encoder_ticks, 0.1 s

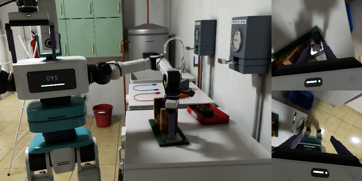R joints 157 14 -106 78 -26 106 -115, 302 -43 427, 0 0 -100, 0 -100 0, 128. L joints 51 101 -55 110 -85 84 -110, 323 509 50, 0 0 -100, 85 -52 0, 54. Torso joints 395. Base. Camera 1284 65 533, -93 26 -26, 28 96 -3
3840,2202,841,2938,1747,3257,736,128,2625,3193,1419,3301,1081,3001,794,54,395,0,0,2048

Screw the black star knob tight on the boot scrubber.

3840,2202,841,2938,1747,3257,735,128,2612,3194,1430,3301,1082,2999,1090,54,395,0,0,2048
